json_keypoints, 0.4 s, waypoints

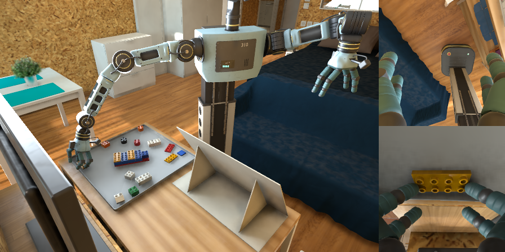R 220 -785 17, 23 -33 -91, 82 58 0, 53, tips 19 -35 117, 19 35 118, -19 35 118, -19 -35 118. L 509 214 393, 0 0 -100, 0 -100 0, 112, tips 19 66 131, 19 -66 131, -19 -66 131, -19 66 131. Base. Camera 1164 -471 733, -83 19 -52, 23 97 -2
{"right": {"points": [192.3, -744.5, 126.6, 190.3, -805.8, 17.1, 250.3, -763.5, 16.9], "thumb": [18.6, -34.5, 117.3], "index": [18.6, 35.1, 118.0], "middle": [-18.6, 35.0, 117.6], "ring": [-18.6, -35.2, 117.9]}, "left": {"points": [508.9, 213.8, 512.9, 508.7, 148.0, 392.8, 508.6, 279.7, 393.0], "thumb": [18.6, 66.1, 131.0], "index": [18.6, -66.1, 131.0], "middle": [-18.6, -66.1, 131.0], "ring": [-18.6, 66.1, 131.0]}, "base": [0.0, 0.0, 0.000]}

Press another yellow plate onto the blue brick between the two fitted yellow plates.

{"right": {"points": [191.9, -744.2, 125.0, 191.7, -804.4, 15.6, 247.9, -764.8, 15.3], "thumb": [18.5, -27.8, 111.4], "index": [18.6, 35.2, 118.0], "middle": [-18.6, 27.0, 111.6], "ring": [-18.6, -27.2, 111.9]}, "left": {"points": [508.5, 214.2, 512.9, 508.4, 148.4, 392.9, 508.3, 280.1, 392.9]}}
